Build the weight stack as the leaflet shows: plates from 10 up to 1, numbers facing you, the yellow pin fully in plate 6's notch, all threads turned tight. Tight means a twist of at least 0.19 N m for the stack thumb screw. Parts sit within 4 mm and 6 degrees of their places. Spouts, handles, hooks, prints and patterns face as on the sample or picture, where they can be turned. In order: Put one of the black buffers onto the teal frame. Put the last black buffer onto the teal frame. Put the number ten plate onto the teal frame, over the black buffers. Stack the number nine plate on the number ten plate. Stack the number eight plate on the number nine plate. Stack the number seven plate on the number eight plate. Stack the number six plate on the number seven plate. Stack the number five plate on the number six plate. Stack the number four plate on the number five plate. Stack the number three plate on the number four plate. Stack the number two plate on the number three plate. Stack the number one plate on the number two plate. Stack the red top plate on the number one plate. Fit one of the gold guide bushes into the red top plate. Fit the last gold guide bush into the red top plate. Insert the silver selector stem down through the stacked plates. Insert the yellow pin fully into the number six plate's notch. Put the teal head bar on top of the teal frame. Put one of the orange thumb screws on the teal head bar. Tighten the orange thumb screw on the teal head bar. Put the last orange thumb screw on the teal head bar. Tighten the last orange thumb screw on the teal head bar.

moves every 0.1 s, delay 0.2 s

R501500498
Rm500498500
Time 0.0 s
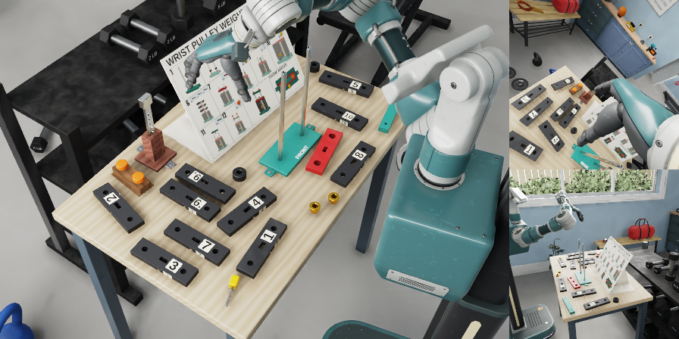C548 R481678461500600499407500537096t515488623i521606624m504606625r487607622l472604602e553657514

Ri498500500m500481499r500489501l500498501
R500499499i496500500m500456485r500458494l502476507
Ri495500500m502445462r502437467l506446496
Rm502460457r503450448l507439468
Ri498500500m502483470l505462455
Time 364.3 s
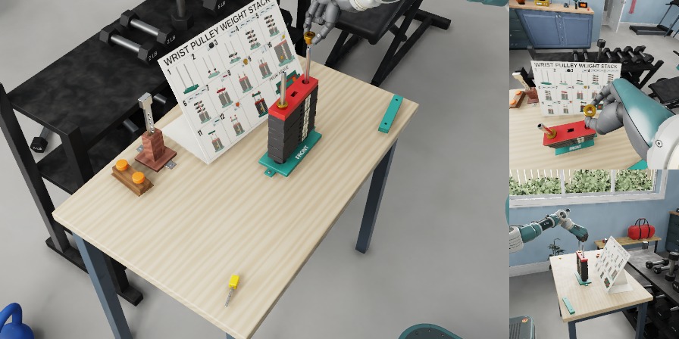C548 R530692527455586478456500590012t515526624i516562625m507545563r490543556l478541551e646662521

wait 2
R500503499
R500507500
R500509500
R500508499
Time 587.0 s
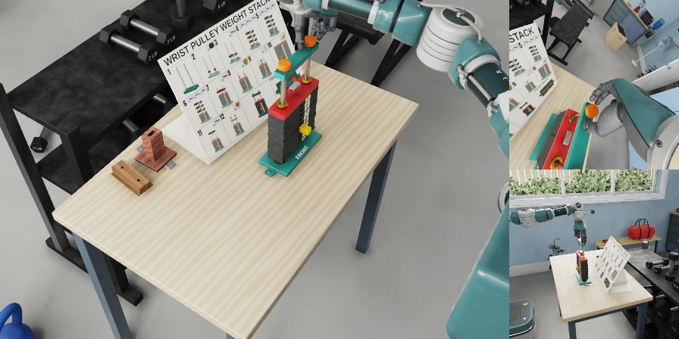C548 R529694526499600501566500575040t515519625i524574625m506574625r490540566l479539559e588654467

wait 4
R500499498500499500500
R501499498500495500500
R501499498500488500500
R501499498500479500500
R501499497500471500500
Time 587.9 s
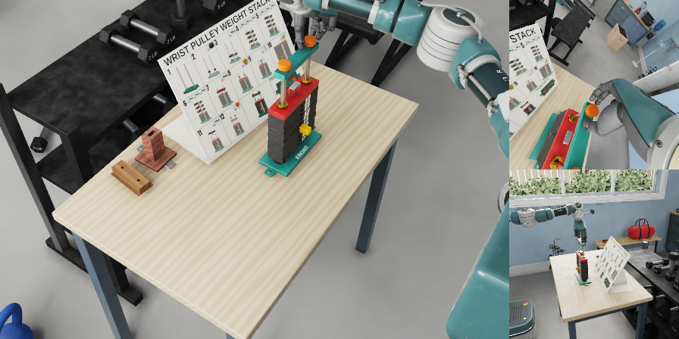C548 R529694526499600501562500579040t515519625i524574625m506574625r490540566l479539559e590654468

R501499497501469500500
R501499497501471501500
R500499497500479501500
R500499498500487500500
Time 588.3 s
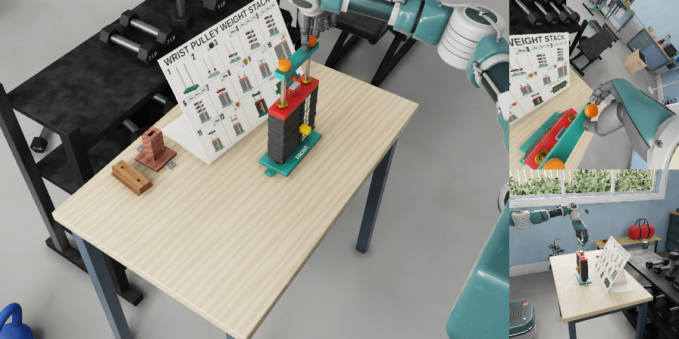C548 R529694525499600501521499598040t515519625i524574625m506574625r490540566l479539559e603655470

R500499498500494500500
hold
hold
R501499499500500500500
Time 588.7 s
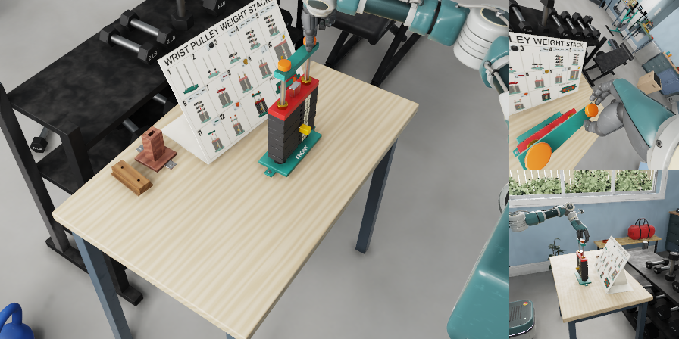C548 R529694525498600500509500600040t515519625i524574625m506574625r490540566l479539559e606655471

hold
hold
Rt500503500i500497500m500497500
Rt500508500i500491500m500491500
Rt500503500i500497500m500497500
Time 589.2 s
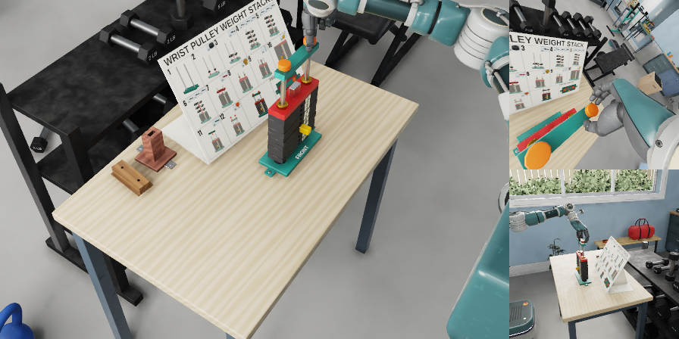C548 R529694525498600500509500600039t515520625i524574625m506574625r490540566l479539559e606655471

Rt501513497i499494499m500494498r500500498l500500499
Rt503528491i498487496m500487495r500500497l500500497
Rt505540482i498479493m499480491r500500497
Rt505539481i498479493m499480491r500500497l501500497
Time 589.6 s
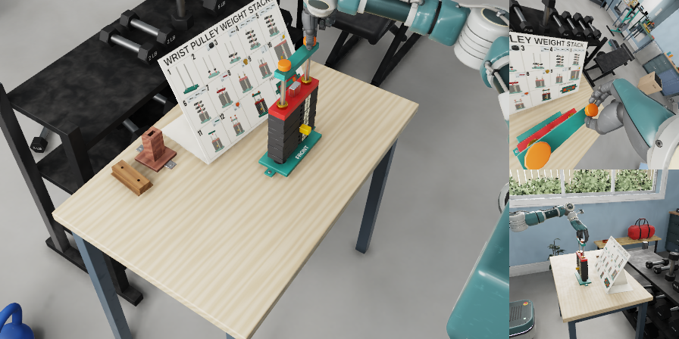C548 R529694525498600500509500600022t515529623i523566625m506567625r490540565l479539558e606655471

Rt505539480i497479492m499479490r500500497
Rm499479491r500500497l501501498
Rt504537481m499480491r500500497l500501498
R501499498t504535483i498481493m500481492r500500497l500500498
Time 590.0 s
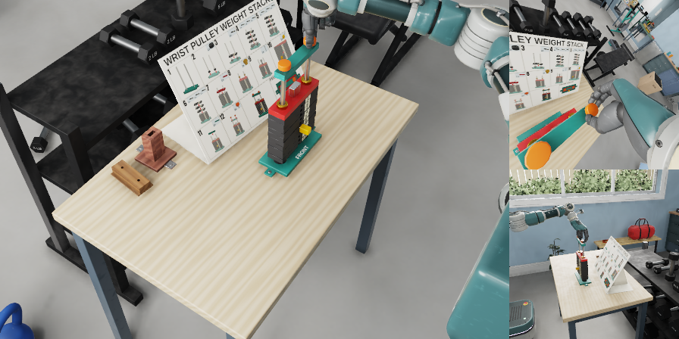C548 R529694525498600500509500600020t515531623i523565625m505566625r490540561l479540555e606655471

Rt504533485i498482494m501482492l500500498
Rt503530487i498484495m500483493r500501498l500501498
Rt502528488i497485495m499485494
Rt502526490i498486496l500501499
Rt502524491m500486495r499501499l500501499
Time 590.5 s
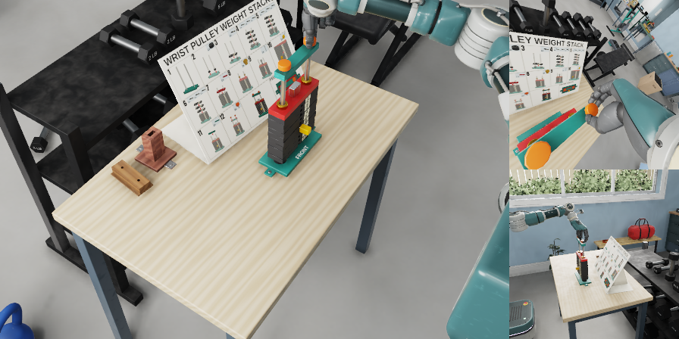C548 R529694525498600500509500600020t515531623i524566625m505566625r491540558l479541552e607655471

Ri498487496
Rt502523492m500487495r499501499
R500499498500502500500i498488496r500502499
R501499498500505500500t502524491i498487496
R501499498500509500500t502525490
R501499498500512500500
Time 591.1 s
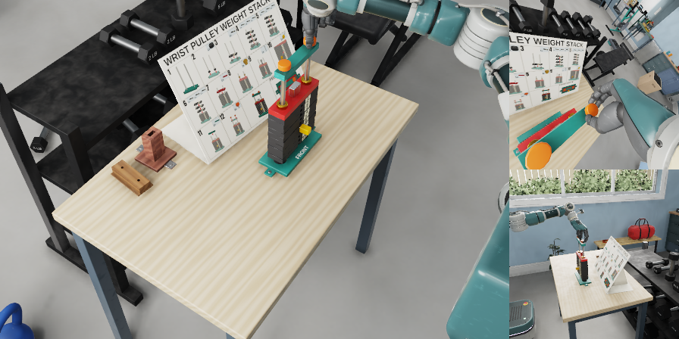C548 R529694525498600500512500599021t515530624i524565625m505566625r490543556l478542551e606655470

R501499498500513500500t503526490i498487496m500486494
R501499498500513500500
R501499498500510500500
R502499498500506500500t507526490m499484494
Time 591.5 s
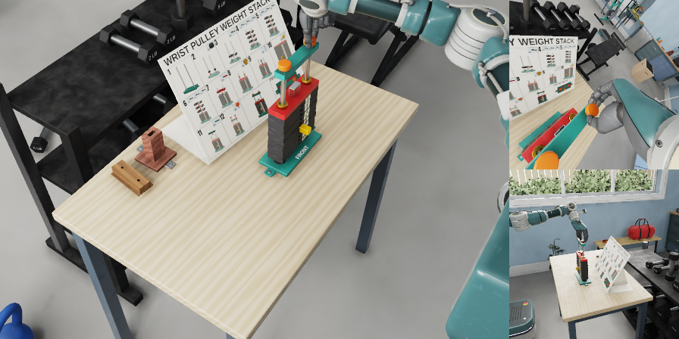C548 R529694525498600501529500596021t512531623i524565625m506567625r490543556l478542551e601655470

R502499498500503500500
Rt509526490m499484493
hold
Re497491499
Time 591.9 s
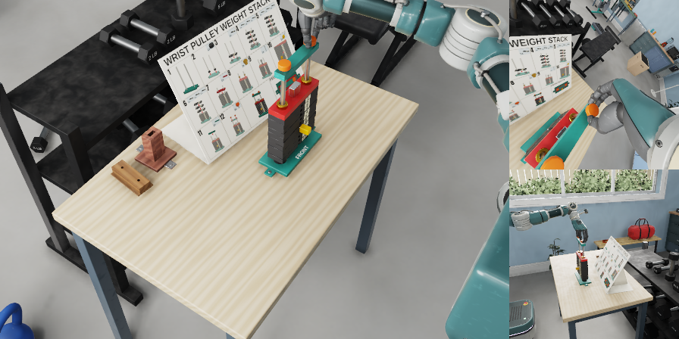C548 R529694525498600501534500594020t511531623i524564625m506567625r490543556l478542551e600655470

Rt510526490e497490499
Re497492499
Re497493499
Re497493499
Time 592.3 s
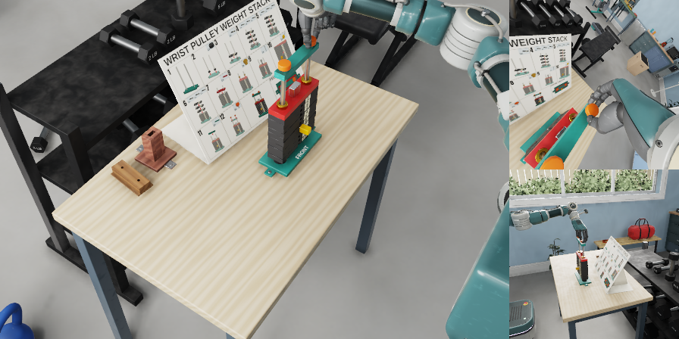C548 R529694525498600501534500594020t512530623i524564625m506567625r490543556l478542551e600655470

R501499498
R501499498500503500500t511527490i497487496
R501499498500505500500
R501499498500508499500
R501499499500510499500
R501499499500509500500t512525490m500485494
R502499498500506500500
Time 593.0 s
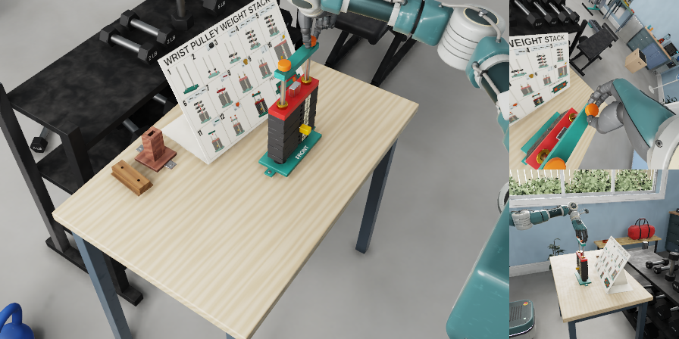C548 R529694525499600501540500591020t512531623i525564625m506567625r490543556l478542551e596655469

R502499498500504500500t514525491i497488496
hold
hold
Rt514524491i497488496m499487495
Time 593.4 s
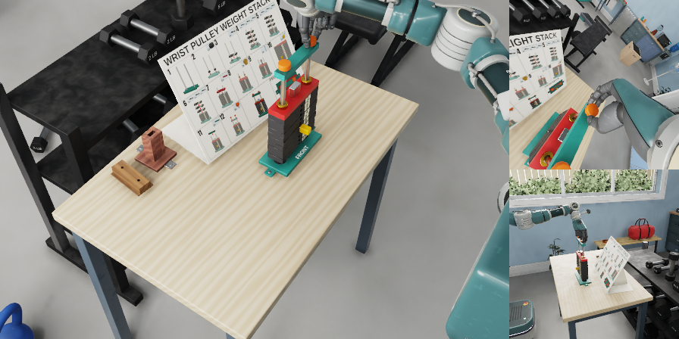C548 R529694525499600501547500588020t512530624i525564625m506566625r490543556l478542551e595655469

Rt514523492i497489496m499488496
R500499498500504500500t514522492m500489496
R500499499500508500500
R500500499500513500500
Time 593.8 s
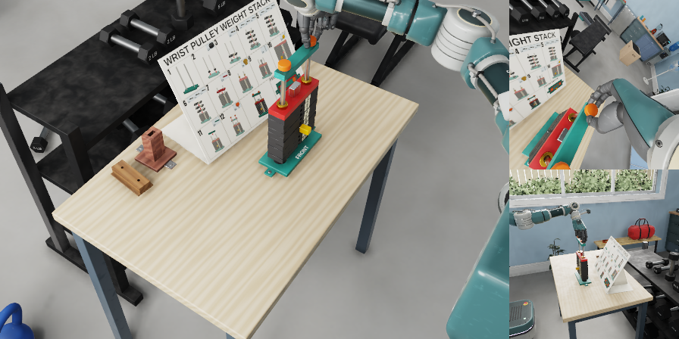C548 R529694525499600501548500588021t513530624i524565625m506565625r490543556l478542551e595655469

R500500499500517500500t514523491i497488496
R500500499500518500500
R500500499500517500500t513525490m499488495
R501499498500513500500t505525490i497488496m499486494
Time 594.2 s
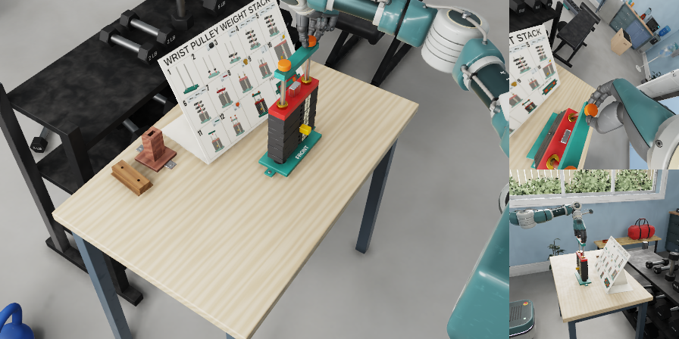C548 R529694526498600501567501574017t524532623i523563624m507566625r490543556l478542551e588655468

R502499496500508500500t496521492i498487495m499484493
R501498494500504500500t490514494i499491497m500488495
R500498492t489507498i500491497m500488496
Rt489501501i500493498m500491497
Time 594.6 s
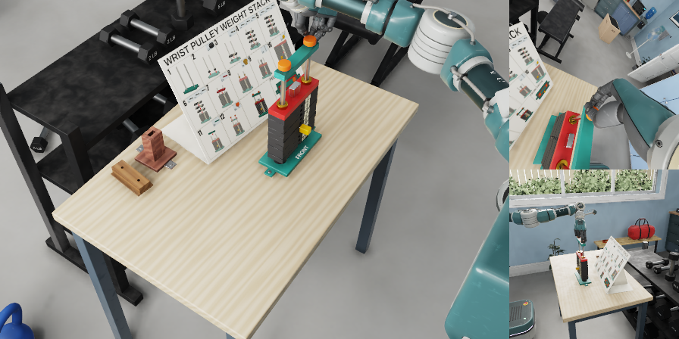C548 R530694528498600501575500567000t529552615i522558623m506560623r490543556l478542551e584654466

Rt489497503i500495499m499492498
Rt491495504i500495499m499493498
Rt491488505i500501500m500498499r500499502l500499501
Rt490475508i501510502m500508501r500499504l501499503
Rt489466508i501517502m500515501r500498508l501497506
Rt488462508m500515501l501498507
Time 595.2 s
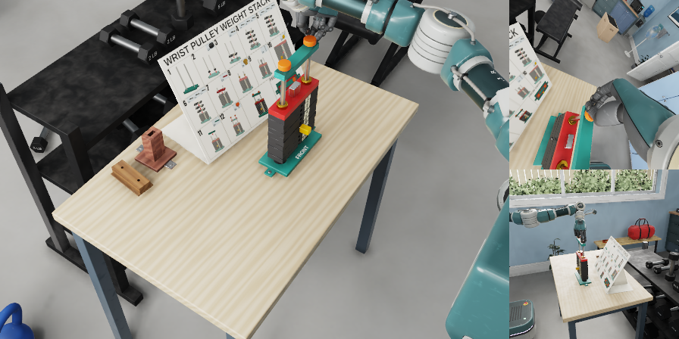C548 R530694527498600502575500566000t530552616i523560624m506561624r490542557l478541551e584654466

Rt485457507m500509500
Rt481456505m500503500r500500502
Rt485479500r500500502l500500501
Rt497503500
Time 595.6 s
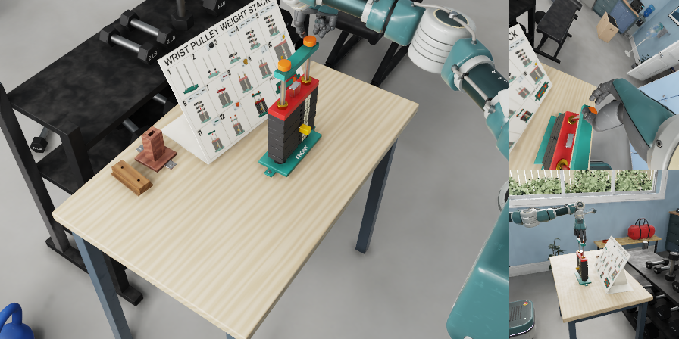C548 R529693525498600501575500566044t520517624i524575626m506576625r490541564l479539559e583655466

Rt502512501
Rt504511501
hold
hold
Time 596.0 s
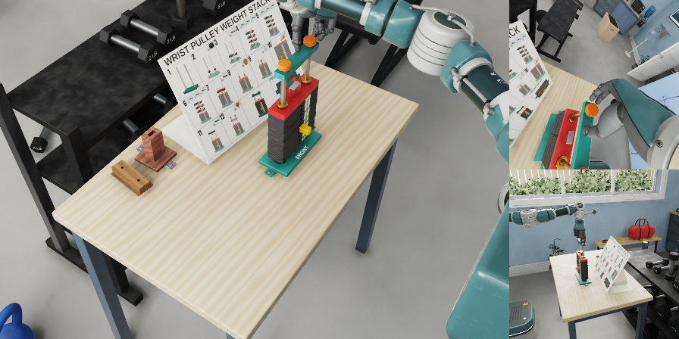C548 R529694526498600501575501567046t514515625i524576626m506577625r490540566l479539559e583655466

hold
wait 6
R501497498
R501489498
R501478498
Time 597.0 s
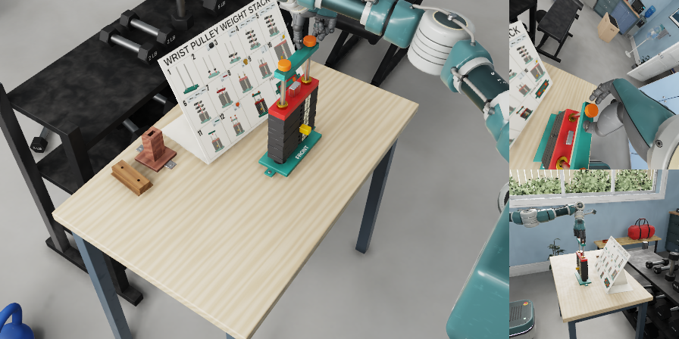C548 R529694526498600501574501567044t515517625i524576626m506577625r490540566l479539559e584655466

R503469496
R508464493e505482501
R517464488e516480505
R523468484e528474505
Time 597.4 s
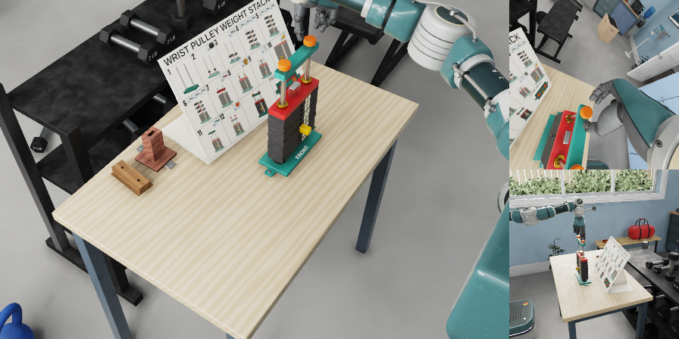C548 R530684525498600501574501567044t515517625i524576626m506577625r490540566l479539559e585649466

R523475484e529472503
R518482487e520476501
R509490491e509488500
Re501497500
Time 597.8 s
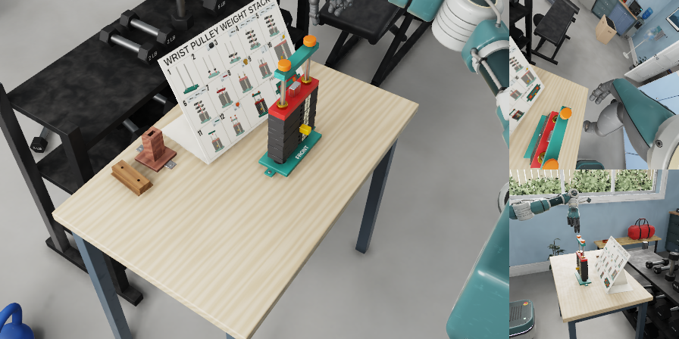C548 R539672520498600501574500567044t515517625i524576626m506577625r490540566l479539559e596639468

hold
hold
hold
hold
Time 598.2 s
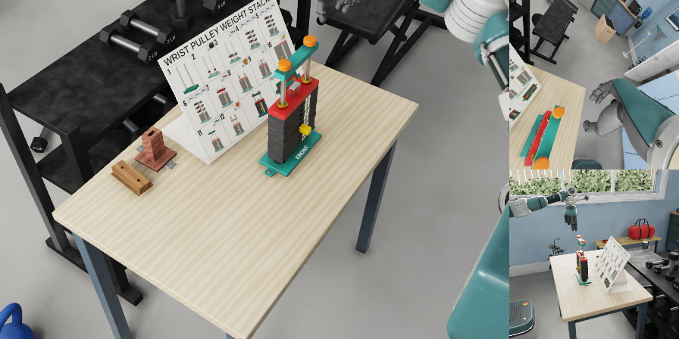C548 R540671519499600501575500567044t515517625i524576626m506577625r490540566l479539559e597638468

hold
hold
hold
hold
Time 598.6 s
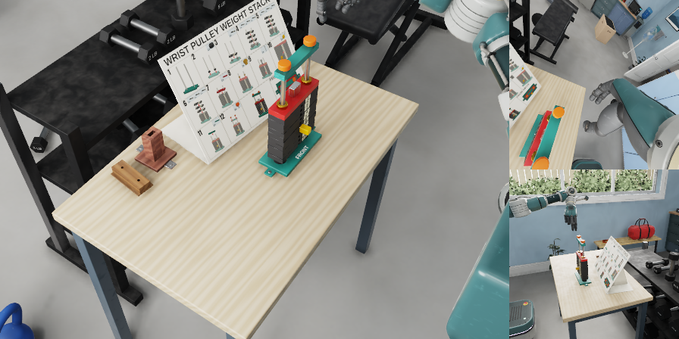C548 R540671519499600501575500567044t515517625i524576626m506577625r490540566l479539559e597638468

hold
hold
hold
hold
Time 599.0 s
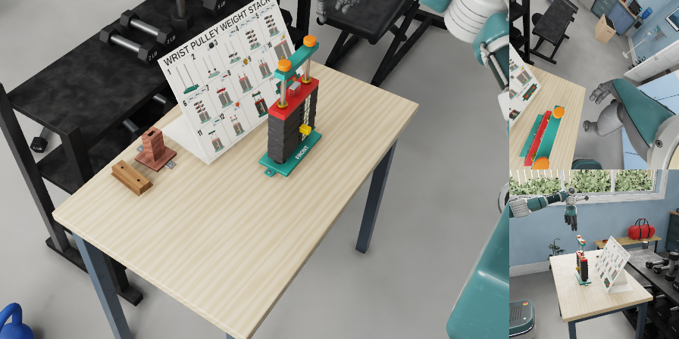C548 R540671519499600501575500567044t515517625i524576626m506577625r490540566l479539559e597638468

done
